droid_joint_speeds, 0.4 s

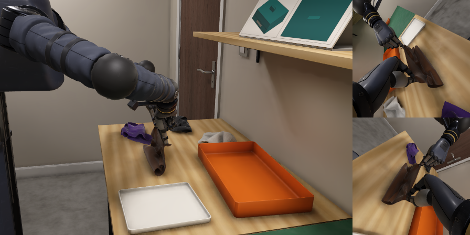R joints 71 49 -96 109 87 -39 -41, 458 -101 116, 18 1 -98, -3 100 0, 0, tips 14 40 125, 16 54 126, 6 45 63, -11 43 56, -22 42 51. L joints 31 37 -45 111 64 -69 -43, 455 84 117, 19 0 -98, -3 100 0, 0, tips 14 -44 125, 16 -57 126, 7 -45 63, -10 -43 56, -22 -42 51. Torso joints 774. Base. Camera 265 -1173 520, 20 94 -28, 98 -20 2

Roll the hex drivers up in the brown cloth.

[-0.03, 0.07, -0.04, 0.18, -0.29, 0.06, 0.21, 1.00, 0.000, 0.000, 0.000, 0.000, 0.000, 0.000, 0.000, 0.000, 0.000, 0.000, 0.000, 0.000, 0.000, 0.000, 0.000, -0.11, 0.07, -0.01, 0.17, -0.11, 0.06, 0.07, 1.00, 0.000, 0.000, 0.000, 0.000, 0.000, 0.000, 0.000, 0.000, 0.000, 0.000, 0.000, 0.000, 0.000, 0.000, 0.000, 0.000, 0.000, 0.000, 0.000]
